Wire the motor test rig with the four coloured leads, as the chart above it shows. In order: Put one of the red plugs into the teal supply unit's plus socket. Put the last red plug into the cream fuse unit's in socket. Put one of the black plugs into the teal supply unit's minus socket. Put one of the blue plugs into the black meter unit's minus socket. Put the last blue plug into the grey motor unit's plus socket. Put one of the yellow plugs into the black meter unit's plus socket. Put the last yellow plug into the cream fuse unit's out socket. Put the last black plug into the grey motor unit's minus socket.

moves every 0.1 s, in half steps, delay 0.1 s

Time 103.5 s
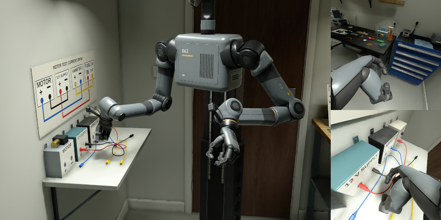C515 R414654646470591472500529596017t517523608i526569609m506544575r487540567e493613695 L541625521440577478451486586012t517473607i526434609m506457575r487460567e632600602

R463528415506478504500
R462538435503484503500
R466538459503490501500
R473532478501494502500
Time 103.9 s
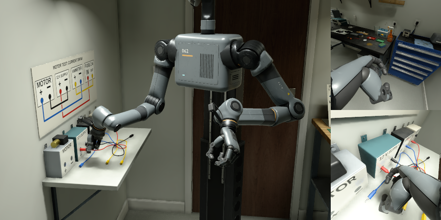C515 R406659627472592473484523596017t517523608i526569609m506544575r487540567e483612683 L542625521440577478451486586012t517473607i526434609m506457575r487460567e632600602

R485518493
R496506499
R501500502500500500500
hold
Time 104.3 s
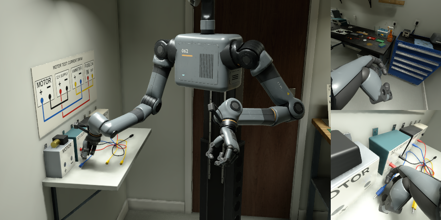C515 R402664624472592473481523596017t517523608i526569609m506544575r487540567e480612679 L541625521440577478451486586012t517473607i526434609m506457575r487460567e632600602

hold
R500500500
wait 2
R487518494
R475536490
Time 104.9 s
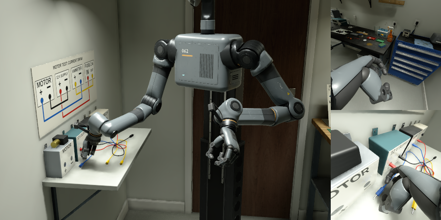C515 R403664624472592473481522596017t517523608i526569609m506544575r487540567e480612679 L541625521440577478451486586012t517473607i526434609m506457575r487460567e632600602

R478542491e481494488
R492536494
R520522497
R541502496
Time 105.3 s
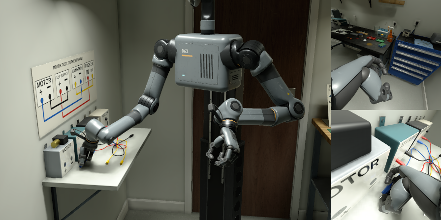C515 R399672623472592473481522596017t517523608i526569609m506544575r487540567e477611677 L541625521440577478451486586012t517473607i526434609m506457575r487460567e632600602

R540480499501492502500
R523464500503484503500
R510474503506478504500
R502492506506472506500
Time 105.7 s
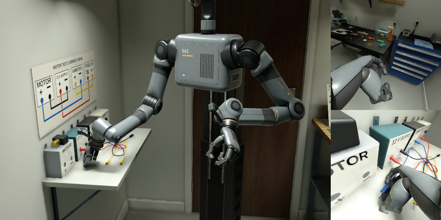C515 R406668622472592472476521595017t517523608i526569609m506544575r487540567e481612680 L542625521440577478451486586012t517473607i526434609m506457575r487460567e632600602

R500502506506468506500
R503500508506466506500
R505498507507466508500e493492545
R505498507507468508500
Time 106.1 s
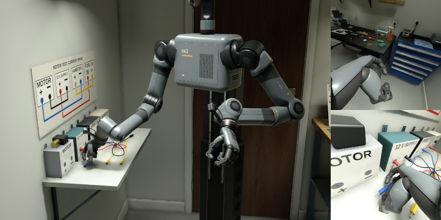C515 R406667623475592471454515587017t517523608i526569609m506544575r487540567e482612688 L541625521440577478451486586012t517473607i526434609m506457575r487460567e632600602

R502500506506472506500
R501500504506474504500
R501500504503478503500
R501500504503484503500
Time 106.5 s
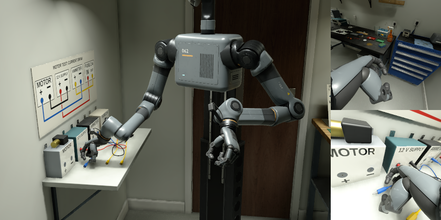C515 R407667624477593470435508576017t517523608i526569609m506544575r487540567e480610696 L541625521440577478451486586012t517473607i526434609m506457575r487460567e632600602

hold
hold
hold
hold
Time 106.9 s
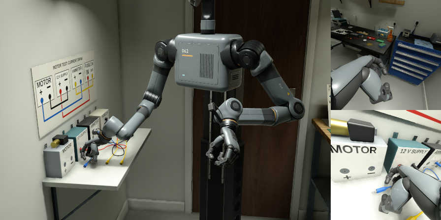C515 R407667625478593470430506571017t517523608i526569609m506544575r487540567e480609698 L542625521440577478451486586012t517473607i526434609m506457575r487460567e632600602

hold
hold
R490512497500506500500t500502500i500498500
R483526495500510500500t500503499i500497499m500500499r500500499
R486532496500508500500t500502500i500498500m500500499r500499500
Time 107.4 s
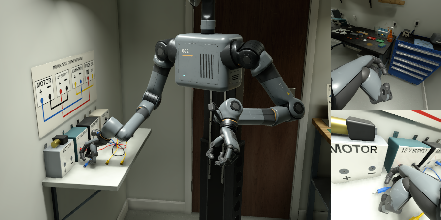C515 R406669625477593471432506573016t517524608i526569609m506544575r487540567e480610697 L542625521440577478451486586012t517473607i526434609m506457575r487460567e632600602

R493528498t501503499i500497499r500500499
R498516501t500500501i500500501m500500501r500500501
R501504502m500500501
hold
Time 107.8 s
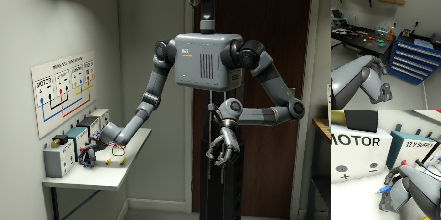C515 R405674624476593471434506575012t518526607i526566609m506544575r487540567e479610694 L541625521440577478451486586012t517473607i526434609m506457575r487460567e632600602

Ri500501500
Rt499501500i500497500
Rt499504500i499495500
hold
Ri500495500
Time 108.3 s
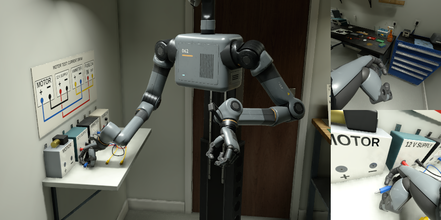C515 R405674624476593471434506575010t518527607i526564609m506544575r487540567e479610694 L542625521440577478451486586012t517473607i526434609m506457575r487460567e632600602

Rt500502500i500495500
Ri500495500
Ri500498499m500500499r500500499
Rt501506498i500494496m500500497r500500497
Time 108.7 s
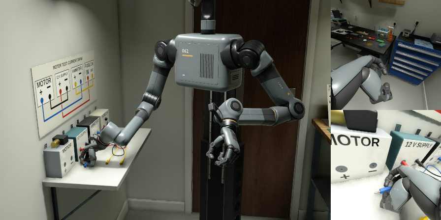C515 R405673624476593471434506575005t518530607i525559609m506544575r487540567e479610694 L542625521440577478451486586012t517473607i526434609m506457575r487460567e632600602

Rt501512495i499489493
Rt502515494i499486492m500500497r500500497
Ri499488494m500500497r500500497
R500494500m500500497r500500497
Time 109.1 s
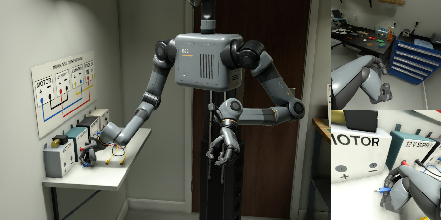C515 R405674624476593471434506575001t517532606i525556607m506544572r487540564e479610694 L542625521440577478451486586012t517473607i526434609m506457575r487460567e632600602

R502486499t502514494i499488494m500500497r500500497
R508478499t502513495i499489495m500500497r500500497
R518472498t502508497i499493497m500500497e504498511
R528468496t503505498i500495497m500500497r500501497e507500513
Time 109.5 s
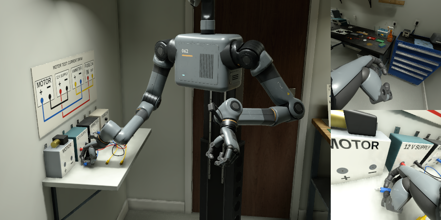C515 R405671624476593471434506575000t516533607i525555608m506544568r487540560e480610695 L541625521440577478451486586012t517473607i526434609m506457575r487460567e632600602

R530466496m500500497e510502511
R520478497t502505498m500500497
Rm500501498r500501499
hold
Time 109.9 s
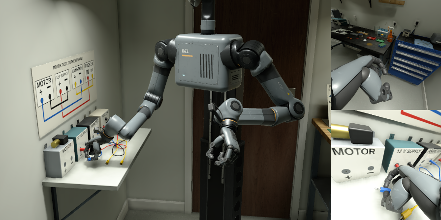C515 R411665624476593471434506575000t517533607i525555609m506544565r487541558e482610697 L542625521440577478451486586012t517473607i526434609m506457575r487460567e632600602

Rr500501499
Rr500501499
hold
hold
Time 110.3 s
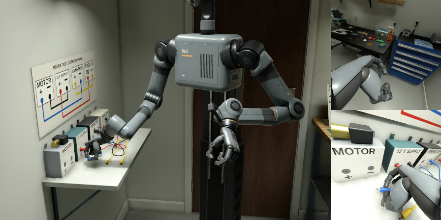C515 R411665623476593471434506575001t516533607i525555609m506545563r486543556e482610697 L541625521440577478451486586012t517473607i526434609m506457575r487460567e632600602

hold
hold
R502500499500502500500
R508492493497508499500
R515482488494516496500
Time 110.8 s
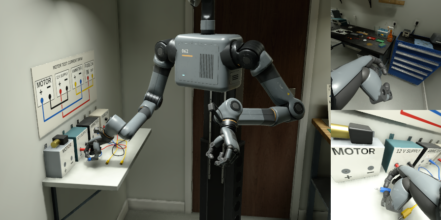C515 R411665623476593471435506576001t516533607i525555609m506545563r486543556e482610697 L541625521440577478451486586012t517473607i526434609m506457575r487460567e632600602

R523472481492526494500
R525468476491532493500
R522470473488534491500t501506497
R518478472488534490500
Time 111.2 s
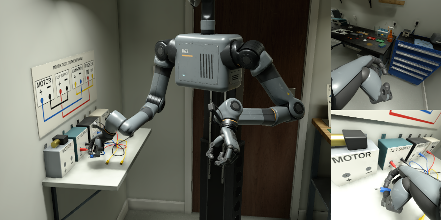C515 R416659619474592470451514586001t516533607i525555609m506545563r486543556e485612690 L542625521440577478451486586012t517473607i526434609m506457575r487460567e632600602

R510486473488534489500
R504492475490534491500e500500447
R501496474490534491500t502505498e496496448
R497498473490534491500
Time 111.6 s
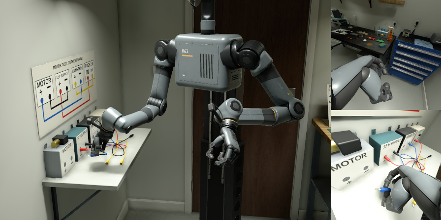C515 R418656613473591469476525594000t516533607i525555609m506545563r486543556e487613679 L541625521440577478451486586012t517473607i526434609m506457575r487460567e632600602

R496500472488534491500
R496500472488534491500
R497500473488534491500
R495500474488534490500
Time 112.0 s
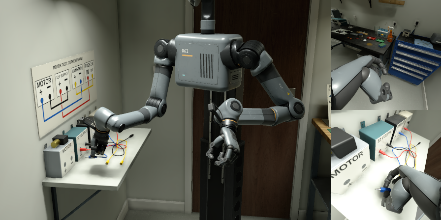C515 R417656607471590469502533594001t516533607i525555609m506545563r486543556e487612667 L541625521440577478451486586012t517473607i526434609m506457575r487460567e632600602

R491504474488534490500
R486508473490534491500
R477516476491532493500
R469522479491528493500
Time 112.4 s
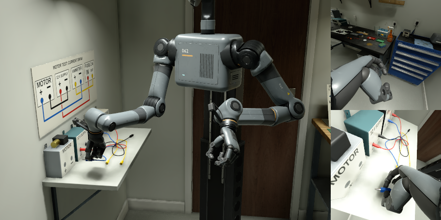C515 R415657601469590469528540587001t516533607i525555609m506545563r486543556e485609656 L541625521440577478451486586012t517473607i526434609m506457575r487460567e632600602

R467524486492522494500t502506497i500494496
R471520491494516496500t502508497i500492496e486482467
R483512495t502509496i499491494e498488475
R497504497498502501500t502511495i499490493
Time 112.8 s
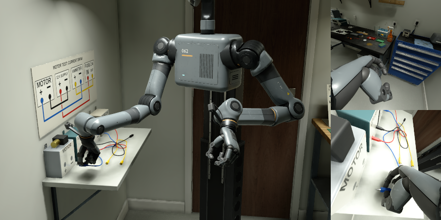C515 R408662598469590469543542580000t516533607i525555609m506545563r486543556e480605649 L541625521440577478451486586012t517473607i526434609m506457575r487460567e632600602

R500500500t502509496i499491494
Rt502505498i499495497
hold
Rt503505498
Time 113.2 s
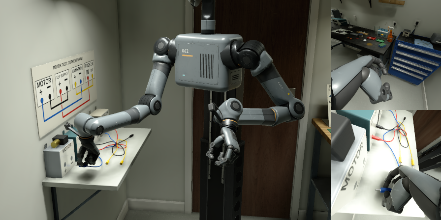C515 R408662598468589469542543580000t515533607i525555609m506545563r486543556e481604648 L542625521440577478451486586012t517473607i526434609m506457575r487460567e632600602

hold
hold
hold
hold
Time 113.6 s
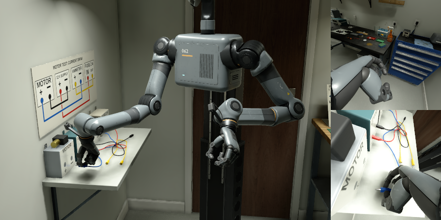C515 R408662598468589469542543580000t516533607i525555609m506545563r486543556e481604648 L541625521440577478451486586012t517473607i526434609m506457575r487460567e632600602

R476498504499506496500
R453498506499510492500
R447498506499510492500t502506498i500494496
R455500505498508494500t502505498
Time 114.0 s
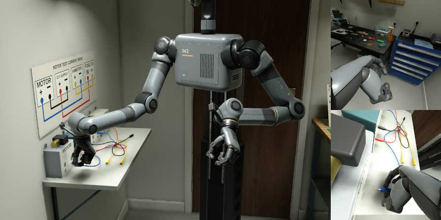C515 R402662599470590470548542577000t516533607i525555609m506545563r486543556e476602646 L542625521440577478451486586012t517473607i526434609m506457575r487460567e632600602

R470498504499504496500
R484496503
R492498501
R492500501
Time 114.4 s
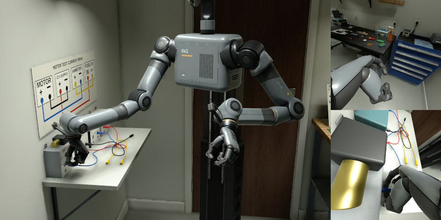C515 R396662600471591470551541576001t516533607i525555609m506545563r486543556e469597644 L541625521440577478451486586012t517473607i526434609m506457575r487460567e632600602

R490500501
R492500501
hold
Rt502506497
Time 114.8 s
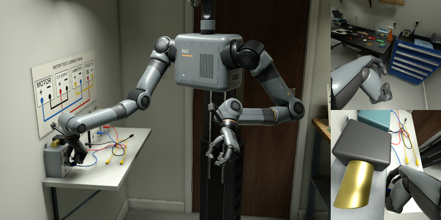C515 R394662600471591470551541576001t516533607i525555609m506545563r486543556e468596643 L541625521440577478451486586012t517473607i526434609m506457575r487460567e632600602

Rt502508497i499492496
R498500501t502506497i500493496
Rt502505498i500495497
R498500501
